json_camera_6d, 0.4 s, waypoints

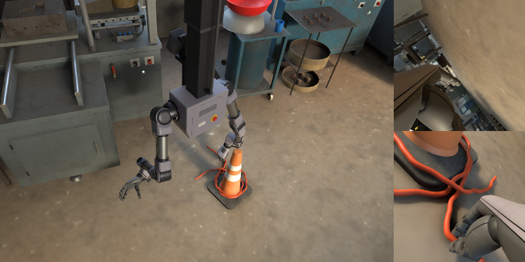R 225 231 2523, 6 50 86, -65 68 -35, 7, tips 15 34 125, 21 59 128, 5 54 126, -11 46 120, -28 48 109. L -426 435 1971, 3 82 -57, 99 -11 -10, 96, tips 15 12 123, 26 -105 124, 5 -106 125, -16 -106 122, -40 -102 103. Base. Camera 2003, 4 -69 -72
{"right": {"position": [0.225, 0.231, 2.523], "rotation": [0.758, 0.540, -0.366, -0.649, 0.677, -0.345], "gripper": 0.007, "thumb": [0.015, 0.034, 0.125], "index": [0.021, 0.059, 0.128], "middle": [0.005, 0.054, 0.126], "ring": [-0.011, 0.046, 0.120], "little": [-0.028, 0.048, 0.109]}, "left": {"position": [-0.426, 0.435, 1.971], "rotation": [0.145, 0.562, 0.814, 0.989, -0.109, -0.100], "gripper": 0.096, "thumb": [0.015, 0.012, 0.123], "index": [0.026, -0.105, 0.124], "middle": [0.005, -0.106, 0.125], "ring": [-0.016, -0.106, 0.122], "little": [-0.040, -0.102, 0.103]}, "base": [0.000, 0.000, 0.000]}

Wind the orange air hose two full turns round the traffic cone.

{"right": {"position": [0.226, 0.230, 2.524], "rotation": [0.760, 0.537, -0.365, -0.646, 0.681, -0.345], "gripper": 0.000, "thumb": [0.017, 0.060, 0.116], "index": [0.020, 0.039, 0.120], "middle": [0.005, 0.048, 0.123], "ring": [-0.011, 0.046, 0.120], "little": [-0.029, 0.048, 0.109]}, "left": {"position": [-0.425, 0.435, 1.972], "rotation": [0.145, 0.561, 0.815, 0.989, -0.111, -0.100], "gripper": 0.096, "thumb": [0.015, 0.012, 0.123], "index": [0.026, -0.105, 0.124], "middle": [0.005, -0.106, 0.125], "ring": [-0.016, -0.106, 0.122], "little": [-0.040, -0.102, 0.103]}, "base": [0.000, 0.001, 0.000]}
